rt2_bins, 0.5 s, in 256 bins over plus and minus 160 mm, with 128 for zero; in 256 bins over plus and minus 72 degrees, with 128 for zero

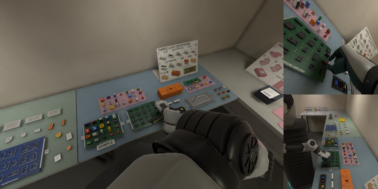R 261 -408 53, 8 -21 -97, 93 -34 15, 3, tips 15 34 124, 16 61 125, 6 43 74, -10 41 65, -22 39 59. Base. Head -41 52. Camera 46 -55 737, 47 -41 -78, -66 -75 0

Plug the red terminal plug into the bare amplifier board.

0 165 126 142 138 127 129 242 128 128 128 128 128 128 128 128 128 128 128 128 128 128 128 128 128 128 128 128
